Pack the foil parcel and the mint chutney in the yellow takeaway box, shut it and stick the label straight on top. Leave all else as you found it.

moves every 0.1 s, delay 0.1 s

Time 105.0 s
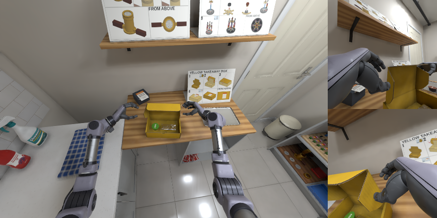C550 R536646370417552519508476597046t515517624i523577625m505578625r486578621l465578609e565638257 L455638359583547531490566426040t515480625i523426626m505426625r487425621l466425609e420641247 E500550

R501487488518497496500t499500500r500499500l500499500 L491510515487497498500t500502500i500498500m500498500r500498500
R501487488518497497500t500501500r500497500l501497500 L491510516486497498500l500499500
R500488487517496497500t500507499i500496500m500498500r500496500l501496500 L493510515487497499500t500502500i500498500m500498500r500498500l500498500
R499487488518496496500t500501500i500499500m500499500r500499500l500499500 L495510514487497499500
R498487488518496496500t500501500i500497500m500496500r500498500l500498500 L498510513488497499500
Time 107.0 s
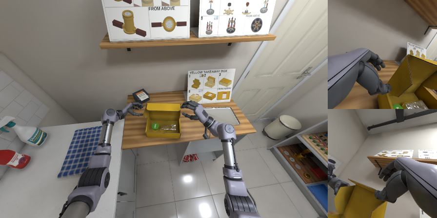C550 R529627353420534549479407531036t515521624i523572625m505573625r487573621l466573609e575645244 L460653374585551512504517402050t515486625i523421626m505420625r486420621l465420609e433629264 E500550

R482509512502499501500t501506500i500497500m500499500
R484508511t500502500i500498500m500497500r500498500l500498500
R486506509t500504500i500496500m500495500r500496500l501495500 L500500500
R490505506i500499500m500499500r500495500
Rt501512497i500494499m500498499
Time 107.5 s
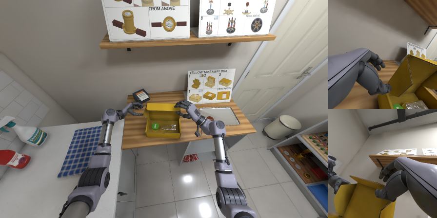C550 R520631358419532549480406528030t515525624i523570625m505569625r487570621l467571609e567643250 L460653374585551513504518402050t515486625i523421626m505420625r486420621l465420609e433629264 E500550

Rt500501500i500498500m500498500r500499500
R500500500t500503500i500498500m500498500r500497500l501497500
Rt499495502i500501501m500500501r500500501l500499500
R500500500t500500501i500497500m500498500r500497500l501496500
Rt500503500i500496500m500495500r500495500l501495500
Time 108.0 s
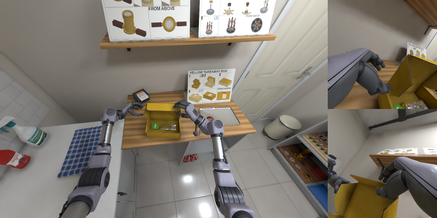C550 R519632359419532549480406528022t515530624i522566625m505567625r488566622l468566609e566642250 L460653374585551513504517402050t515486625i523421626m505420625r486420621l465420609e433629264 E500550

Rt500505500i500495500l501495500
Rt500505500i500495500m500495500r500495500l501495500
Rt500504500i500495500m500495500r500495500l501495500
Rt500505500i500495500m500495500r500495500l501494500
Rt500505500i500495500m500495500r500495500l501494500
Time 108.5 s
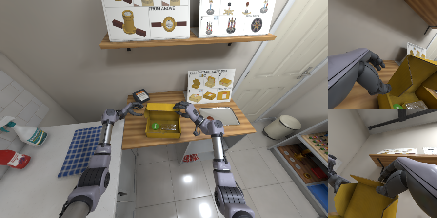C550 R519632359419532549480406528011t515534624i522560625m505560625r488559622l469559610e566643250 L460653374585551513504518402050t515486625i523421626m505420625r486420621l465420609e433629264 E500550

Rt500505500i500495500m500495500r500495500l501495500
Rt500505500i499494500m500495500r500495500
Rt500501500i500498500m500499500r500499500
Rt501512495i500494497m500498498r500498499l500498500
Rt503523490i499490495m500495497r500496498
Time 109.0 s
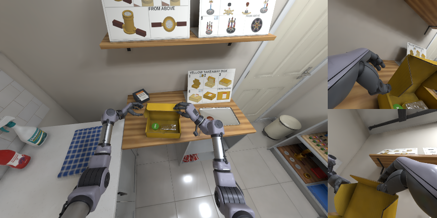C550 R519632359419532549480406528001t515538625i521554626m505555626r489553622l471552610e566643250 L460653374585551513504518402050t515486625i523421626m505420625r486420621l465420609e433629264 E500550

Rt504529486i499486493m500493496
Rt504526487
Ri499485493m500492496r500495498
hold
hold
